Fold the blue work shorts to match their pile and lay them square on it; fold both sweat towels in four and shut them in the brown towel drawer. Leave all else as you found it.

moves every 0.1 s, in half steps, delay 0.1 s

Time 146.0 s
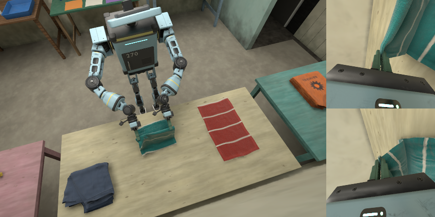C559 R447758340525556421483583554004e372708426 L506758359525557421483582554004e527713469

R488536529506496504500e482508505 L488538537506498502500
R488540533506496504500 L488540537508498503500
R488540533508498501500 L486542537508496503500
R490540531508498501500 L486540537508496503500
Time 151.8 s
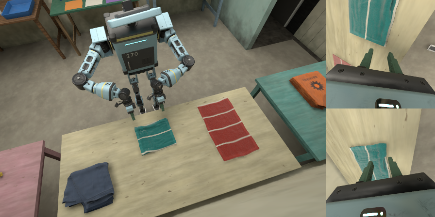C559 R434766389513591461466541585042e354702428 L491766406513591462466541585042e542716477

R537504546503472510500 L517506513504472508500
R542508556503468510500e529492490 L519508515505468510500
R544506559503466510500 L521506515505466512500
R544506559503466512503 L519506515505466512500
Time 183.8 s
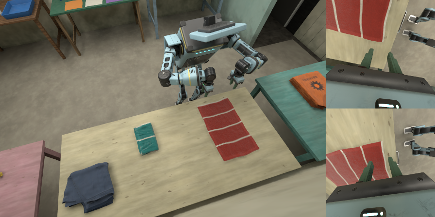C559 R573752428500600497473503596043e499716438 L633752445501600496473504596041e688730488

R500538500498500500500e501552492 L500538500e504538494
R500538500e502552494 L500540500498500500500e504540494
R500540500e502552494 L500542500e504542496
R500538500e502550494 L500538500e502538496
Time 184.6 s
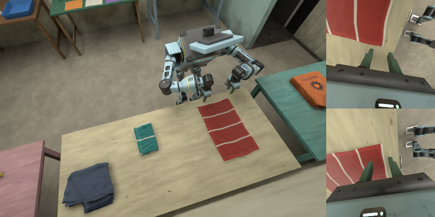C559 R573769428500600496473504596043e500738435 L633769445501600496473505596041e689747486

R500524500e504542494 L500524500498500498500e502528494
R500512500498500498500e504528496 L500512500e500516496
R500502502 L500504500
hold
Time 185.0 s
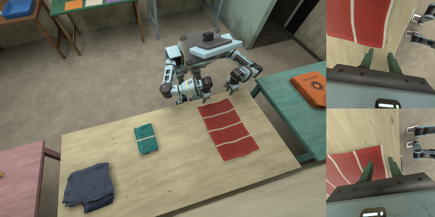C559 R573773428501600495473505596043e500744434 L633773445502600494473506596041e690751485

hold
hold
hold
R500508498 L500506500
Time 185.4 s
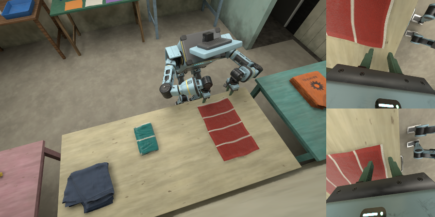C559 R573773428501600495473505596043e500744434 L633773445502600494473506596041e690751485

R500514498e494494500 L500512500e508494505
R500524498e490488503 L500524500e515488509
R498532498e486486503 L502534500e517488513
R498546496500502500500e484494503 L502546500500502502500e519488515
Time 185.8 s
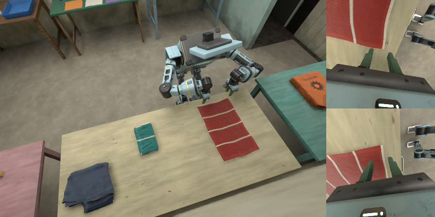C559 R573777428501600495473505596043e498742434 L633777445502600495473506596041e692749487

R498554494e488510503 L502556498e519486515
R498558494 L502560498e513486511
R496558494 L502558500500502500500e511496509
R496550496500502500500 L502550500e504512506
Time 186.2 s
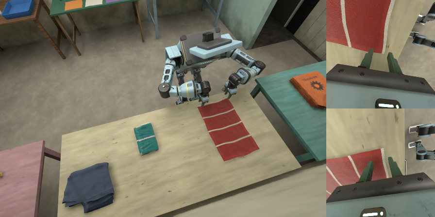C559 R572788427501600495474505596043e496746435 L633789444502600495474506596041e695747490

R498540498 L502540500e502518504
R500526498 L500526500
R500516498 L500516500
R500506498 L500508500
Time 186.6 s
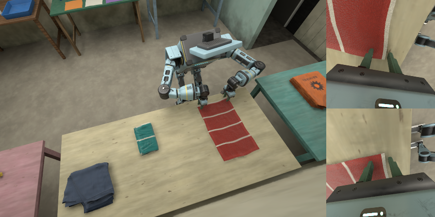C559 R572796426501600495475505597043e496749435 L633796444501600495475506597041e695750490

hold
hold
hold
R500502500
R500504500 L500502500
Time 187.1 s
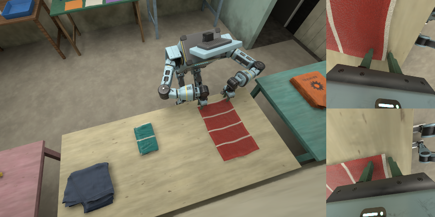C559 R572797426501600495475505597043e496750435 L633797444501600495475506597041e695750490

R500506500 L500504500
R500506500 L500506500
R500506500 L500506500
R500506500 L500506500
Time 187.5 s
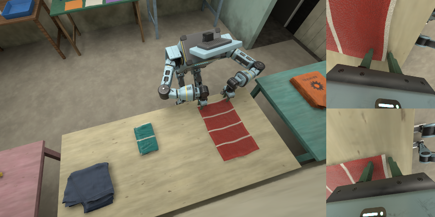C559 R572798426501600495475505597043e496750435 L633798444501600495475506597041e695751490

R500506500 L500506500
R500506500502500500500 L500506500502502502500
hold
L500506500502500500500
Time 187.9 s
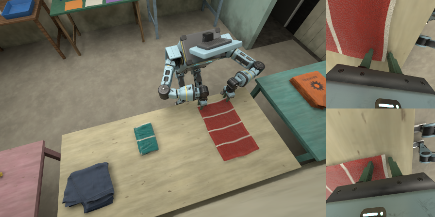C559 R572798426501600495475505597043e496750435 L633798444501600495475505597041e696751490

hold
hold
R500506500502500500495 L500506498500500500497
R500506498
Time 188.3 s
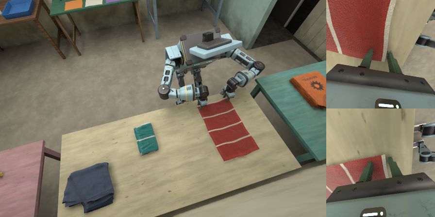C559 R572798426501600495475505597038e496750435 L633798444501600494475506597038e695751490

R500506496502500500494 L502506496502500500495
R500506496500500500500 L502506494502500500492
R500506496500500500494 L502506496500500500492
R502506494 L502506496
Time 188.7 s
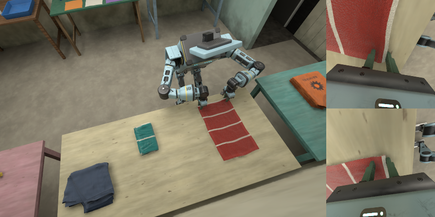C559 R572798425502600494475506597026e495750435 L634798443501600494475506597025e695751490

R502506494500500502496 L502506496500500500497
L502506494
R500506494500500500495 L502506496500500500495
R502506494 L502506494
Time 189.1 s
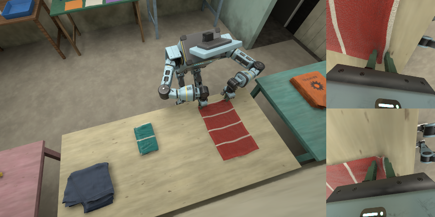C559 R572798424502600494475507597017e496750435 L634798442502600493475507597017e695751490

R502506494498500500496 L502506496500500498496
R502506494 L502506494
R502506494498500500496 L502506496498500500496
R501506492498502498500 L502506494
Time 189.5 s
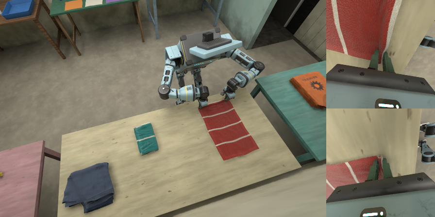C559 R573798423502600492475508596009e496750435 L634798441502600492475508596008e695751490

R500506494498502498497 L502504496498500500497
R500506496498500500500 L502506496498500498500
R500506498496500500500 L500506498496500498500
L500504498
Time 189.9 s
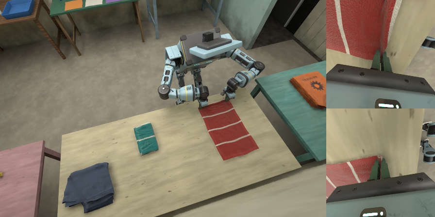C559 R573797423503599490475510596005e496750435 L634798441503599490475510596005e695751490

R500506498498500500500 L500506498498500500500
R500506498498500500490 L500506498498500500490
hold
hold
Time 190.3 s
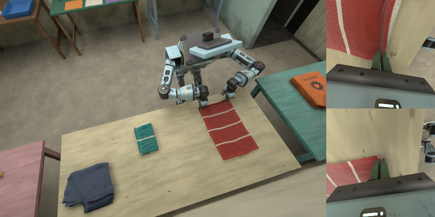C559 R573797423503599488475512596004e495750435 L634798441503599488475512596004e695751490

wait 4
R500502498 L502500500
R500498498 L500496500
R500488500 L500486498
R500476504 L500474500
R500464506 L498464500
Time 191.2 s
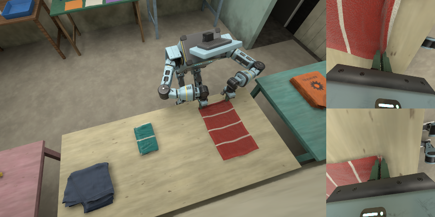C559 R573796423503599488475512596004e495749435 L634796441503599488475512596004e695750490

R498456506 L498456502
R499448508 L498446502498500498500
R499442508498500498500 L498442502
R499440510 L498440504
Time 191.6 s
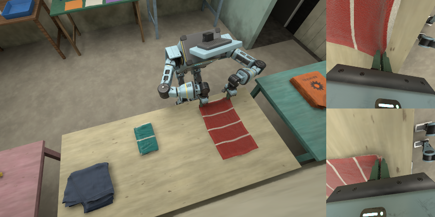C559 R572786424503599488475512596004e496744435 L634786441504599487475513596004e695744489

R499440510 L498440504e498460498
R499440510e502458500 L496438504e498442502
R499440508498500500500e498442504 L498440506498500500500e496442502
R499440510e498444506 L498440506e498448504
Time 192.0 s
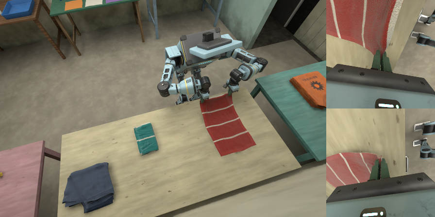C559 R572772426504599487475513596004e496734435 L633772442504599487475513596004e694734489

R499440510e500472502 L499440508e497444508
R497442510e499444510 L497440508498500498500e495444508
R497442510498500500500e495434514 L497440508e495446510
R497436510e495436516 L497438512e495446514
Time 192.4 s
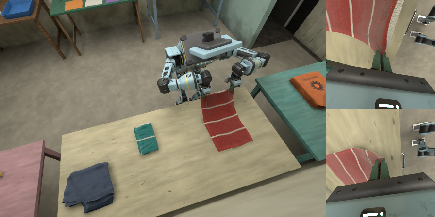C559 R572759429504599486475514596004e495723437 L633759444504599486475515596004e693722491

R497440510e499448516 L497440512498500500500e495454512
R497440510498500500500e501456514 L497440512e493464508
R499442510 L497442512e492470506
R499446510 L497446512
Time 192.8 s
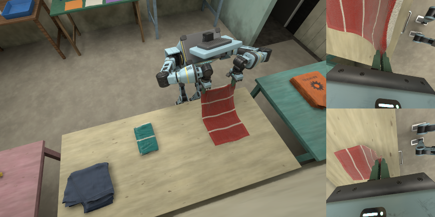C559 R571748431504599485475515596004e495715440 L632747446504599485475516596004e692715493

R497452510498500500500 L499454512498500498500
R497462508 L499462510
R498470506 L499470508
R498480502 L498480504
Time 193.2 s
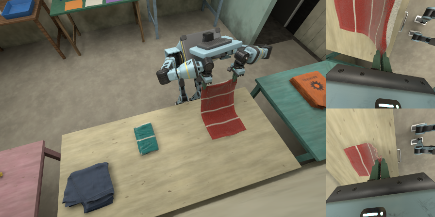C559 R570737433504599484475516595004e497709442 L631736449505599484476517596004e690709494

R500488500 L500488502
hold
R500498502
L500500500
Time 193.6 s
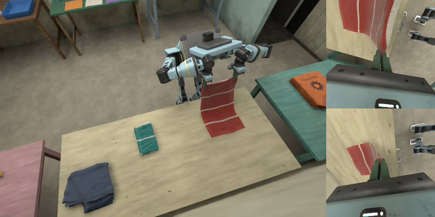C559 R570734433504599484475516595004e497708442 L631734449505599484476517596004e690708494

hold
hold
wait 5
R500510498 L500508500
R502520498502500500500 L500520498502500502500
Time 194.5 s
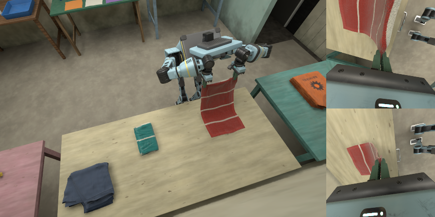C559 R570735433504599484475516595004e497709442 L631735449505599484476517596004e690709494

R502536496504500500500 L502536496504500502500
R502550494506500502500 L502550494506500502500
R502558494506500502500 L502558494506500502500e508524496
R504560494506500502500 L504562494506500504500
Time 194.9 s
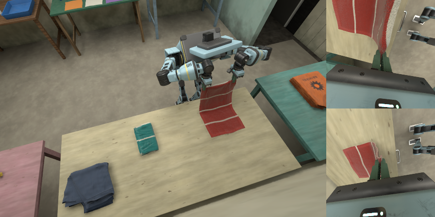C559 R571745432503599488475512596004e496714440 L631745448503599488476512596004e692714493

R504560494508500501500 L504560494506500504500
R504562494508500501500e500526492 L502562494508500501500
R502560494508500501500 L502560494508500501500
R502554496506500502500 L502554494506500502500
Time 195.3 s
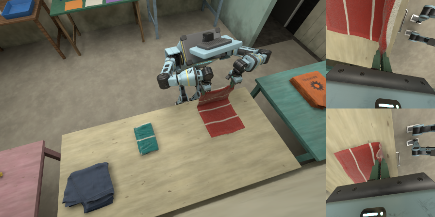C559 R571758431502600494475507597004e496720438 L632758447502600494476507597004e693721491

R502542498506500500500 L502540496504498502500
R502526498504500500500 L500526498504498502500
R500512498
L500504500
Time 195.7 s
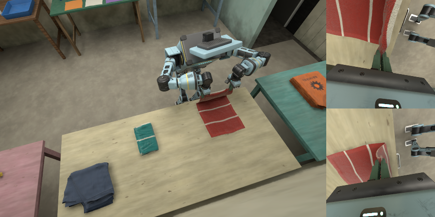C559 R572765430502600496475504597004e496724437 L632764446501600496475504597004e694725491

hold
hold
B503500500
B513500500
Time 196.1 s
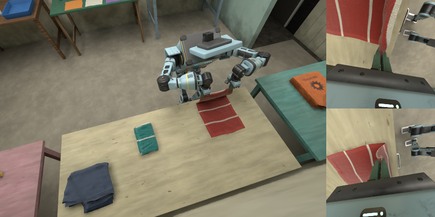C559 R572764430502600496475504597004e496724437 L632764446501600496475504597004e694725490

B528500500
B543500501
B553499501
B556499500
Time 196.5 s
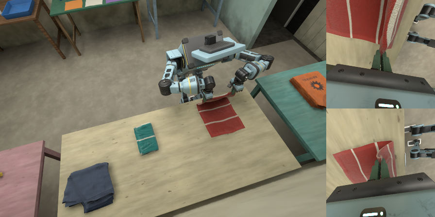C559 R576764414502600496475504597004e501724420 L637764430501600496474504597004e698725475

B553499500
L500498502 B545499501
B533499501
B518500500
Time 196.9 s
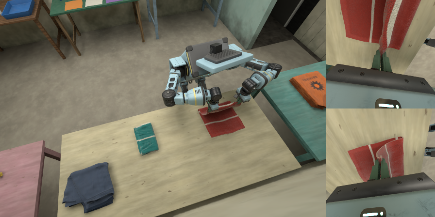C559 R582765394502600497475504597004e506724401 L642765410501600497474503597004e703725455

hold
R499496508
hold
hold
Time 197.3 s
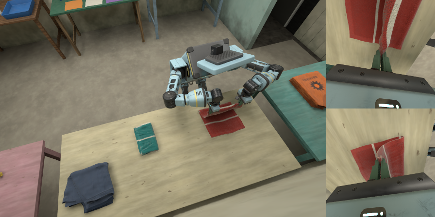C559 R582764394502600496475504597004e506724400 L642764410501600496474504597004e704725454

hold
hold
hold
R500502498502500500500 L500502498502500500500
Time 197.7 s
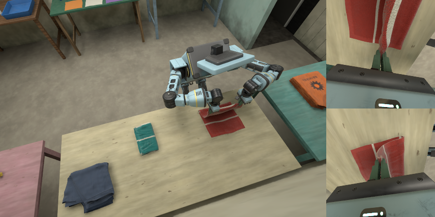C559 R582764394502600496475504597004e506724400 L642764410501600496474504597004e704725454

R501506492504500502500 L501506492504500502500
R503510486508500501500 L503510486508500501500
R505516482510500503500 L505516482510500503500
R506522476514500505500 L506520476514500503500
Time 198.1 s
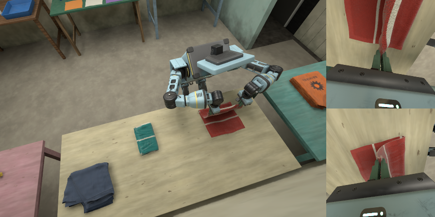C559 R582767391500600501475499597004e508726399 L643766407499600501474499597004e703726453

R508524471516500505500 L508524471518500503500
R508526469518500505500 L508528469518500505500
R506528468518500505500 L508528467518500505500
R508528467518500505500 L508528467518500505500
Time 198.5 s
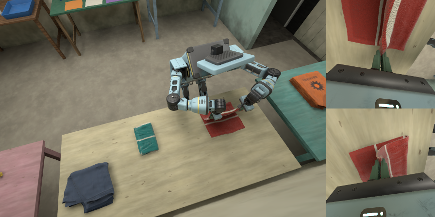C559 R584772384496599514475485596004e514730397 L645772400496599514475485596004e698731448

R508530467518500505500 L508528467518500505500e471502478
R508530469518500505500 L508530469518500503500e469496480
R508530469516500505500e540506496 L508528467516500503500e465504478
R508528467516500505500e542496499 L508530469516500503500
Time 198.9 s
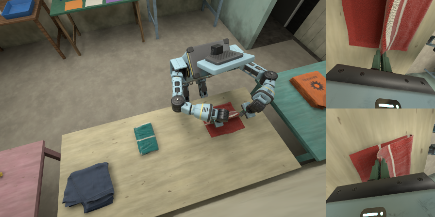C559 R586778378493596526476473593004e520733396 L647777394493596526475473593004e693731444

R508528467516500505500 L508530467516500503500
R508528469514500503500 L508528467516500505500
R506530472514500503500 L506528472514500505500
R504526476512500503500e550514501 L507524478512500503500
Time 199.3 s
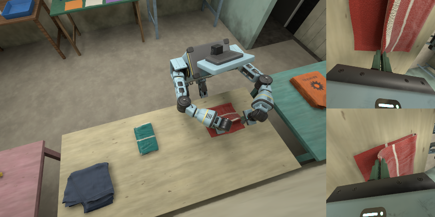C559 R588785371490592539477460589004e532736396 L649785386489592539477460589004e682736437

R505520482510500503500e544502505 L505520482510500501500
R503512488506500504500 L503512486506500500500
R503506492504500502500 L501506492504500500500
hold
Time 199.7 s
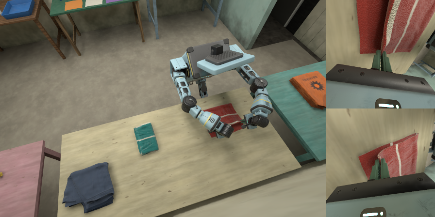C559 R589788367489589544478455586004e540737397 L649788383489589543477455586004e674739434

R500502500 L500502500
hold
hold
hold
R502502496500500500500 L502502496500500500500
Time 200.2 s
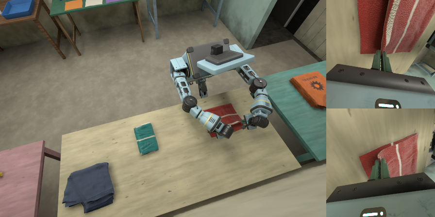C559 R589788367489589544478455586004e540737397 L649788383489589543477455586004e674739434

R501504492496500498500 L501504492498500500500
R503506488492500499500 L501506488494500498500
R503508484490500499500 L503506486490500497500
R503506488492500499500 L503506488492502499500
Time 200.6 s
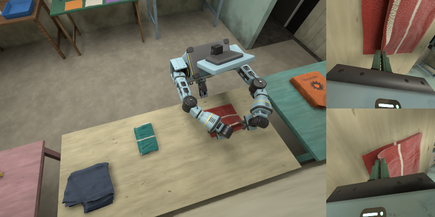C559 R589789365489591540477459588004e540737397 L650789381489591540477458588004e673739434

R503504492494500498500 L503506492494500500500
R502502496
hold
hold
